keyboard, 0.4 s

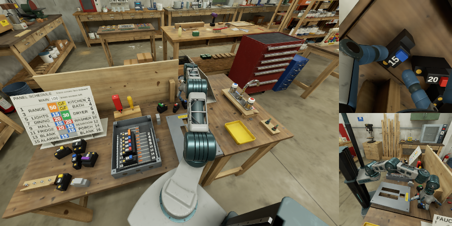R 126 660 804, -1 100 5, -95 0 -30, 36, tips 0 -28 157, 125 0 138, 0 28 157, -124 0 138. Base. Head -43 46. Camera 748, 0 72 70, 100 0 0

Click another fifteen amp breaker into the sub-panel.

> f21
